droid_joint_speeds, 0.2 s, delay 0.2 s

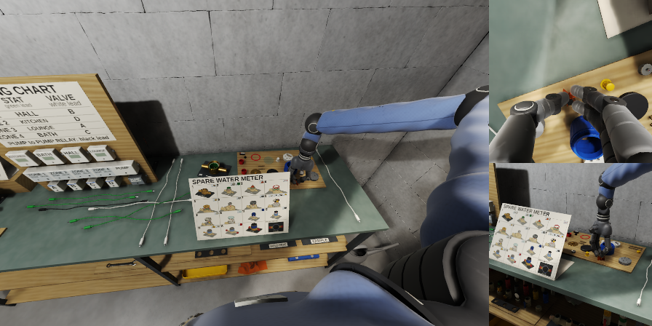R joints 91 64 -117 108 -65 -8 78, 638 -474 54, 1 0 -100, 59 80 0, 2, tips 0 -14 176, 15 9 178, -15 14 178. Torso joints 828. Base. Head -16 46. Camera 133 -31 824, 67 -19 -72, -28 -96 0

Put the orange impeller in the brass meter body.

[0.04, 0.03, 0.03, 0.05, -0.07, 0.02, 0.03, 1.00, 0.000, 0.000, 0.000, 0.000, 0.000, 0.000, 0.000, 0.000, 0.000, 0.000, 0.000, 0.000, 0.00, 0.00, 0.00]
